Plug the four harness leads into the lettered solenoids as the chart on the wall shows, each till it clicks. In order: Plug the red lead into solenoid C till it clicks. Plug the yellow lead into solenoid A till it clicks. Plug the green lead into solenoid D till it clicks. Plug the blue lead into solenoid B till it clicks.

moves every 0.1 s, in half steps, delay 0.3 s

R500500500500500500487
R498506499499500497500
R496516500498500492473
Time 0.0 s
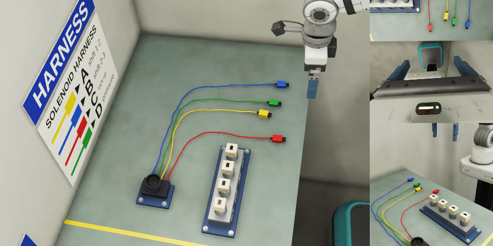C552 R553736452499600500515500599110e639652429

R487534502497500485500
R478556504495500475473
R470576505494500469500
R467590503493502467477
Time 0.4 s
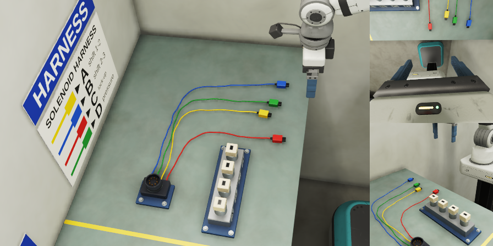C552 R552740452505600498515501599088e634652430

R466594505493502467500
R466596505494500468481
R468598506495500470500
R469598504494500472487
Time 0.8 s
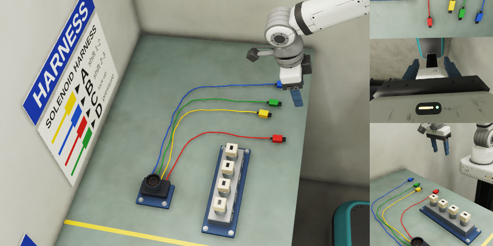C552 R545757452528596494517502599056e608658437

R473596504494500472500
R475594505495500475500
R480586503498500478500
R487572502500500479500
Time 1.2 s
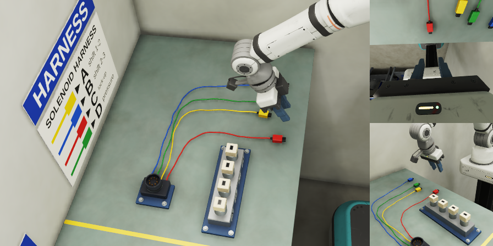C552 R538778453548587490517502599034e583672442

R496552500499502484500
R498534499499502488500
R500516500
R502506501499500497500
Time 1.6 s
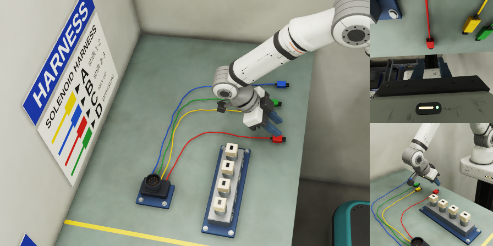C552 R535794454561578489517500598034e568687445

R502500501
hold
hold
hold
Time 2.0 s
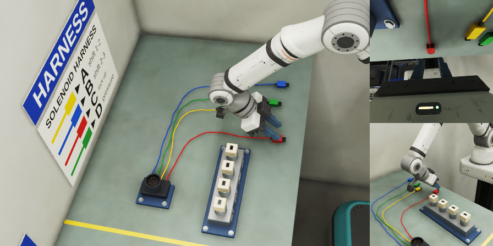C552 R535796454564576489518500598034e566689445

R501510498
R501522498
R500534500
R500536500
R500528500
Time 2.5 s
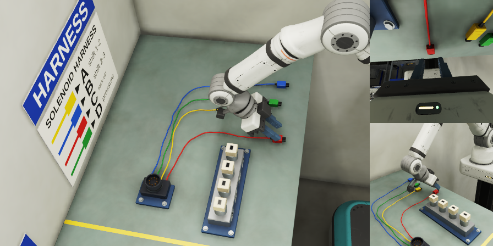C552 R535797454564576488518500598034e566689446

R500516500
R500506500
hold
R500500500500500500466
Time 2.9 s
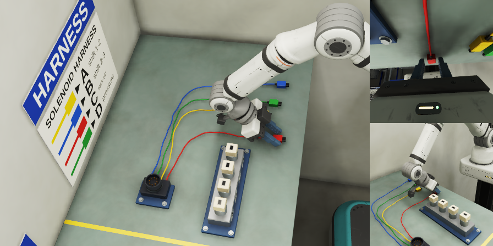C552 R535804454564576488518500598034e563694446

hold
hold
hold
hold
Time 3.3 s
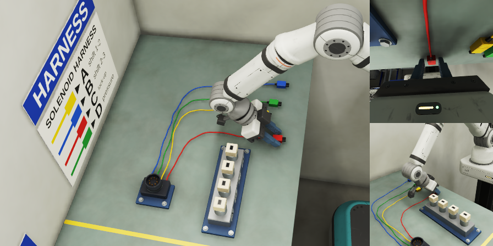C552 R535804454564576488518500598025e562694446

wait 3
R500494500500500504500
R498488499499502511500
R496476495498504521500
R490468493496506529500
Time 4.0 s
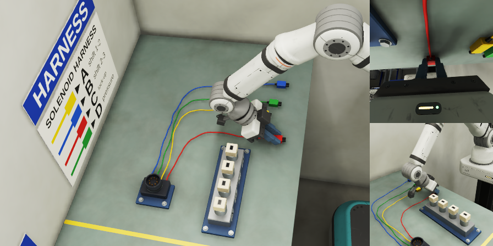C552 R535804454563576488518500598019e563693446

R485458490496508537500
R481454485498506538500
R476452481498506538500
R472456476498504538500
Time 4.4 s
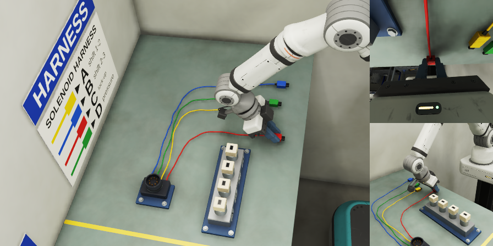C552 R534799452550586485521505598019e572683446

R468458474499502540500
R466460471501502541500
R464462470502502539500
R462464469503502538500
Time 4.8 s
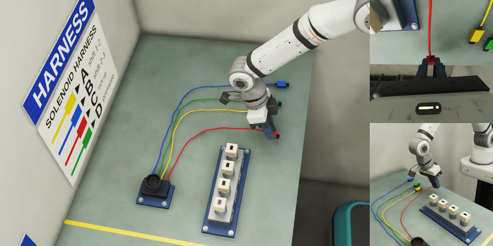C552 R528789448524596482522513597019e585671442

R461466466502502539500
R461468463502502539500
R461470463504502539500
R458472464504502539500
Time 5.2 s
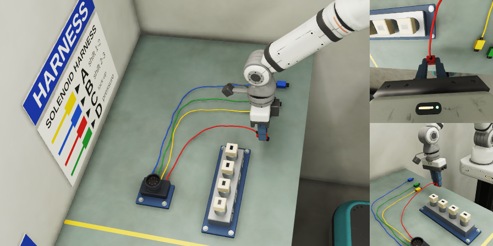C552 R522782443499599483519517597019e593665438

R457474461506504540500
R457478461509504539500
R457482461510504537500
R457488461512506538500
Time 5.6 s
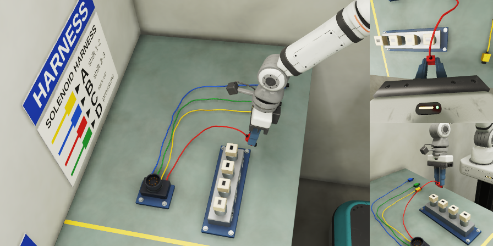C552 R512775434468594486515520597019e602660433

R457496461514506537500
R460504465518508534500
R469514477521512529500
R481516490523514526500
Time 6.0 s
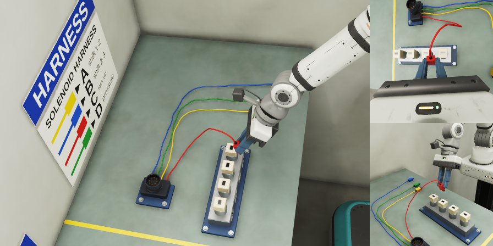C552 R504772426443582495514516598019e603660428

R490514497522512518500
R495510502516510513500
R499506502508506506500
hold
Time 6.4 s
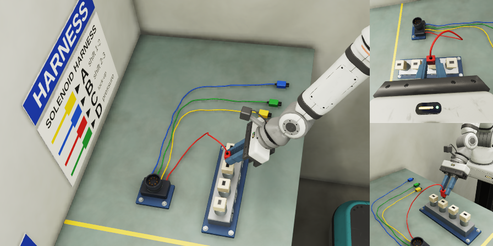C552 R498775422428569512520505598019e597663422

hold
R500498500500500500500
hold
hold
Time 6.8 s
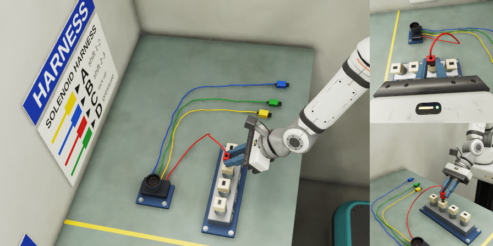C552 R498776422426565518524500597019e596663421

R502508501
R501514503
R499518502
R500516500
R500518500499500497500
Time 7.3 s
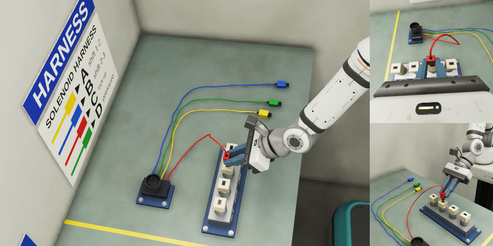C552 R498777422426565518524500597019e595664421

R498526499
R500528500
R497532501498500495500
R497528501
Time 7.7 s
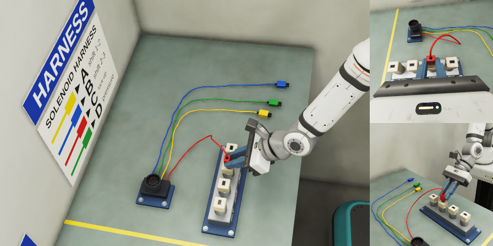C552 R498780422426565518524500597019e593665420

R497526501
R499514502498500495500
R500500500499500497500
R500498500
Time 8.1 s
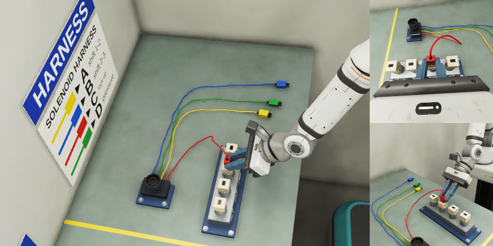C552 R498781422426564518524500597019e591666420

hold
hold
R500498500500500500515
hold
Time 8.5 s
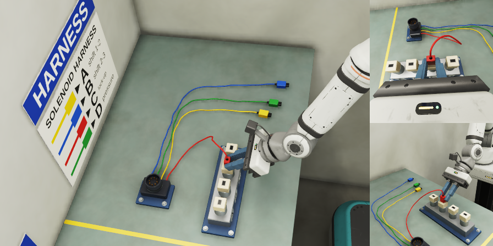C552 R498781422426565518524500597019e592666420

hold
R500498500
hold
hold
hold
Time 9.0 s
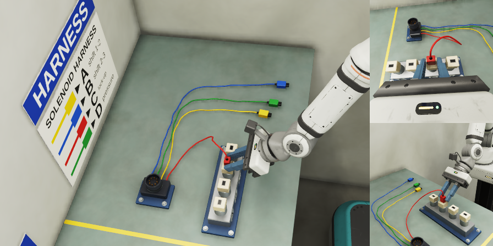C552 R498781422426565518524500597034e592665420

hold
R505496498
R514494499499498497500
R530488500491494491500
R542488506484492483500
R548490525481492476500
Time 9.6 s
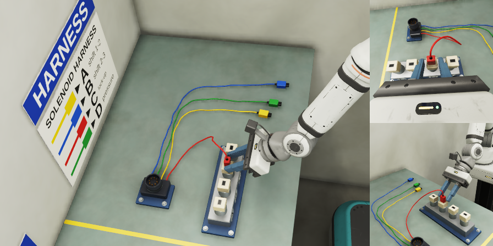C552 R498780422426565518524500597034e593665420

R545498544479496471500
R538506556479498466500
R533510561480500465500
R530514563483500464500
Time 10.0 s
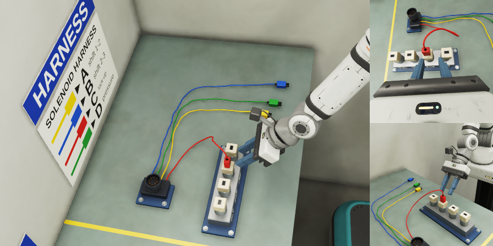C552 R507778425435576506519508598034e600661424

R529516565486500463500
R526516566486500463500
R526516566488502462500
R524518565489502460500
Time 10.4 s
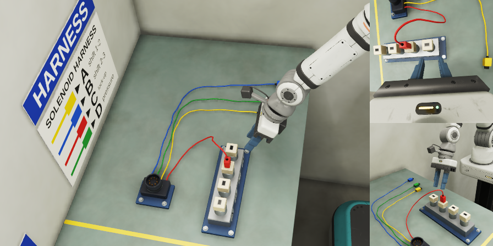C552 R514781440459591494522516596034e602660434

R524518565491500461500
R523518564492500460500
R523518564494500460500
R521522563496502461500
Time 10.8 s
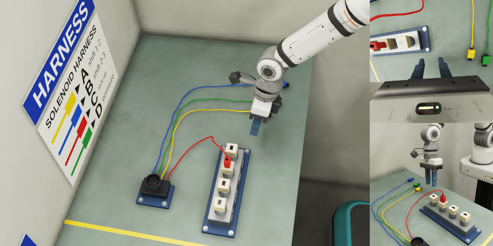C552 R518784452482598487527518595034e596663440

R521524563496502460500
R520526560496500460500
R520528556498500461500
R518528543500498462500
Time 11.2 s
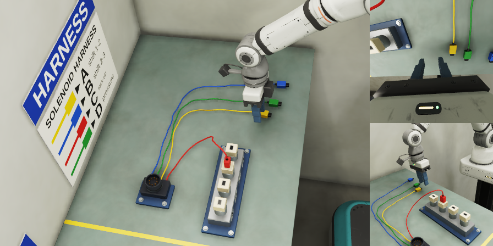C552 R523789467514597482532512594034e583674451

R514526533500496462500
R509520516501496469500
R505514507501496478500
hold
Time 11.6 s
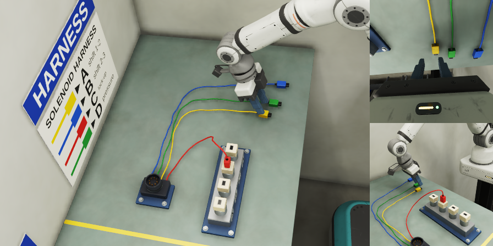C552 R527795477541589482533504594034e572687458

R503502499500498496500
hold
R500500500500500500500
R500500500
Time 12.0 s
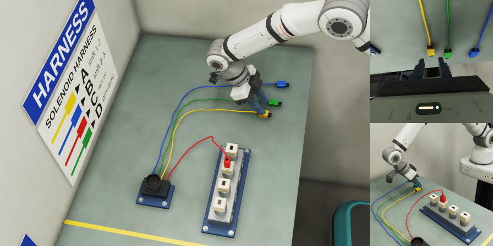C552 R527796478550585483532500595034e568692459

R500510500
R500522500
R499530502
R499532502
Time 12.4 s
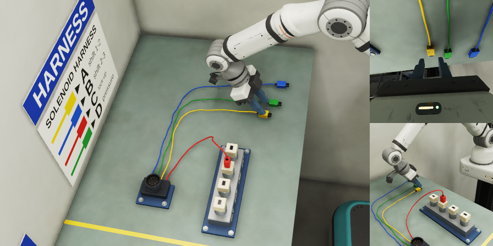C552 R528797477550585483532500595034e567693459

R500526500
R500516500
R500506500
hold
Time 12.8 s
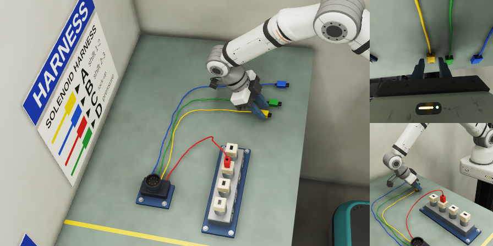C552 R527803478551585483532500595034e565696460

R500500500500500500466
R500500500
hold
hold
hold
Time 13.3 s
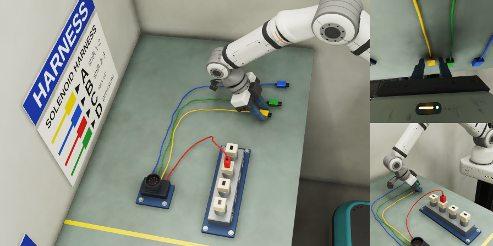C552 R527804478550585483532500595034e565697460

hold
hold
hold
R500490500500500504500
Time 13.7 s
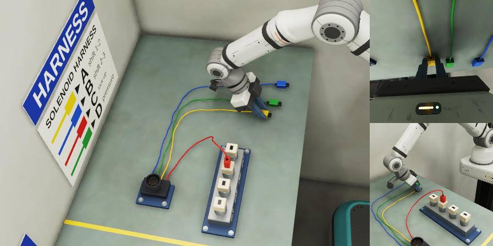C552 R527804478550585483532500595019e565697460

R497478496500502509500
R494460490501504519500
R488444480500504530500
R481430467501500537500
R477426454503498538500
R472430442503496538500
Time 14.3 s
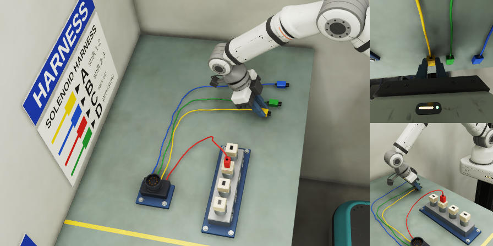C552 R526799476542589483533503594019e571687458

R470436437501496537500
R469442431501494537500
R467446426501494537500
R466450423501494537500
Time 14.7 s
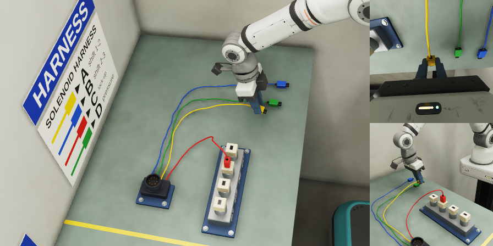C552 R522786468520597484530509595019e582675451

R464452422501494537500
R463456420501494537500
R464460415500494538500
R464466415500494538500
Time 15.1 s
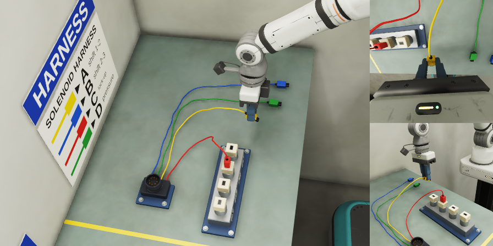C552 R514773451491598485522516596019e597663439

R464468415500496538500
R463472412500498538500
R463478412501498537500
R463484412503500538500
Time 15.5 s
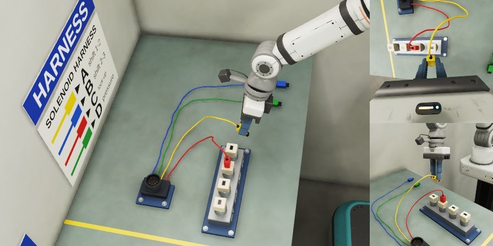C552 R507765433465593485513521597019e605659432

R463492412505502537500
R464502413506506535500
R465514416510508532500
R469530427514512530500
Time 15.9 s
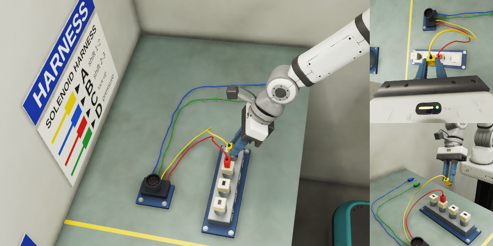C552 R500761415442580486507522597019e608658426

R473544440520516526500
R481552463522518523500
R489550483524520519500
R495536497520518513500
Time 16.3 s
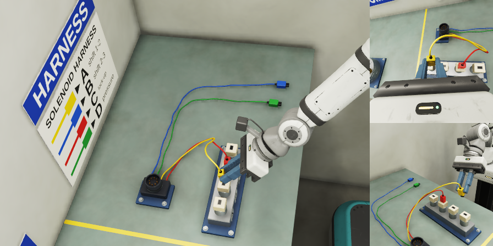C552 R494764400426567495509517598019e602660419

R499522502515514510500
R501510503508508506500
R501504503504502502500
hold
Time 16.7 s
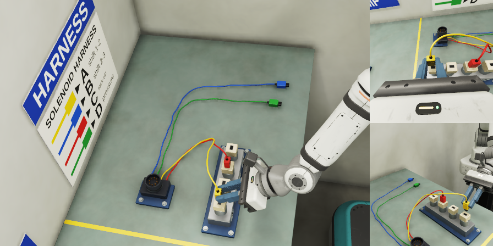C552 R491775395418555517522502598019e590669406

hold
R501508498
R501516498
R501520498
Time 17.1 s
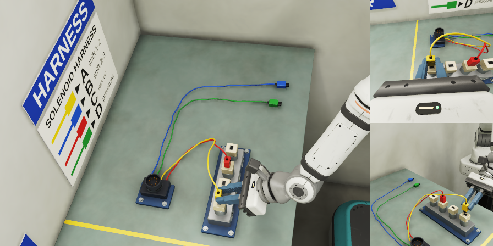C552 R491776395418553520523500597019e590669406

R501518498
R500518500
R500524500499500497500
R500530500
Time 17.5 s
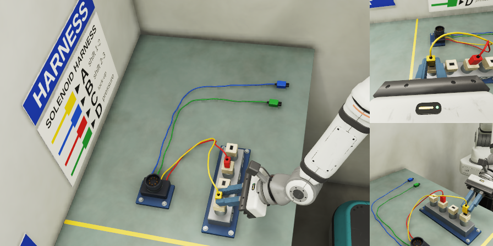C552 R491779395418553520523500597019e588671405

R500534500499500493500
R500532500
R500526500
R500512500498500495500
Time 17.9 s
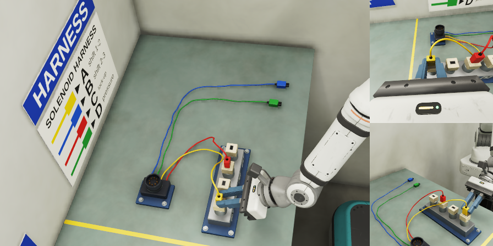C552 R491781395417552520524500597019e586673403

R500500500499500497500
R500496500
hold
hold
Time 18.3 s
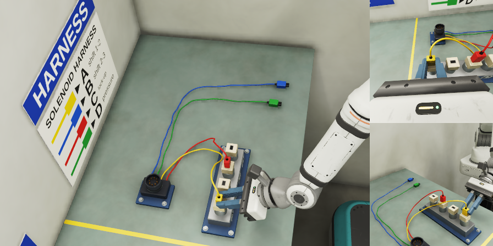C552 R491781395417552520524500597019e586672404

R500496500500500500515
hold
hold
hold
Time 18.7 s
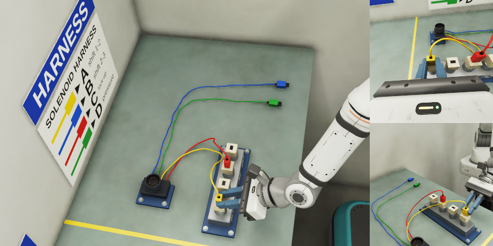C552 R491781395418553520524500597019e587672404

hold
hold
hold
hold
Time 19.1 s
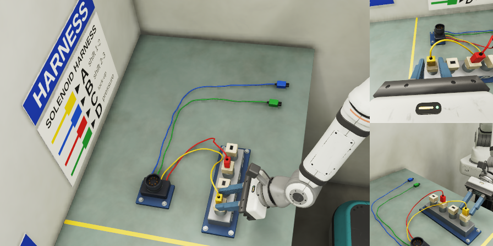C552 R491781395418553520524500597034e587672404

R510498498
R519494499501498498500
R536490508496492491500
R548490521489488483500
R553496546485488474500
R550502563480490469500
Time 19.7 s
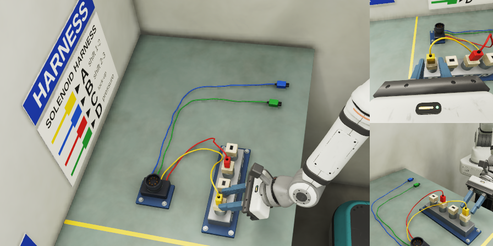C552 R494780395418554519523500597034e588671404

R545508574479492466500
R540508578482494466500
R538510579483496464500
R535512580483496464500
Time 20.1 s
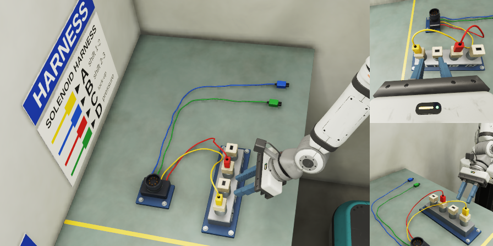C552 R505780407431572503515510598034e599662418

R536514582486496463500
R536514582488498462500
R537514583489498460500
R536514582491498461500
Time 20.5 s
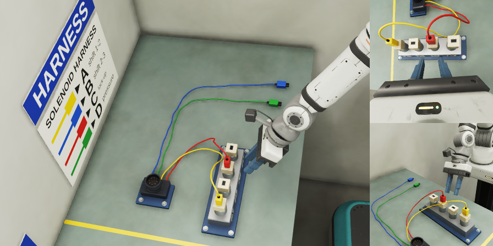C552 R512782424452587492515517597034e602660428

R533514583492498460500
R533512583494498460500
R533512583495500459500
R533512583496500460500
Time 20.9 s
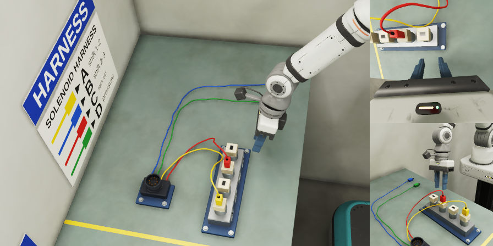C552 R519784441478596485518519596034e597663437

R531514582496500460500
R531514582498500461500
R531516582499500459500
R531516582499500459500
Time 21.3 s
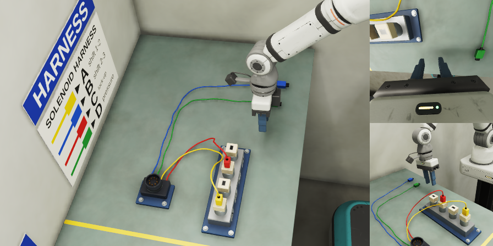C552 R526787459507598482523516596034e589669447

R529520581500500462500
R528522576500500462500
R524522562501500460500
R519522546503498461500
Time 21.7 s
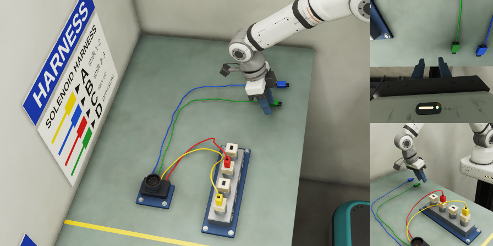C552 R532791476534592481527510596034e579680457

R515520528501496469500
R509514514501494478500
R504506505
R502502501500498496500
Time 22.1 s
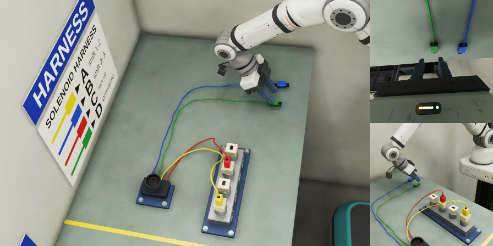C552 R536795486556581482528502596034e571690463

hold
R500500500
R498502499
R500510500
